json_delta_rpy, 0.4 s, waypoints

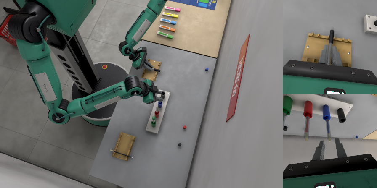R 599 -140 1018, 52 33 -79, -53 85 0, 30. L 450 64 875, 70 8 -70, 12 -99 0, 11. Base. Camera 758 -579 2142, -21 34 -92, 90 43 -4

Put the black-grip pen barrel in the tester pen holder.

{"right": {"position": {"x": -24.8, "y": -26.1, "z": 7.5}, "rotation": {"roll": -5.3, "pitch": -3.9, "yaw": 7.0}}, "left": {"position": {"x": 1.9, "y": -2.4, "z": 23.7}, "rotation": {"roll": -2.5, "pitch": -0.2, "yaw": 2.2}, "grip": 0.00}}
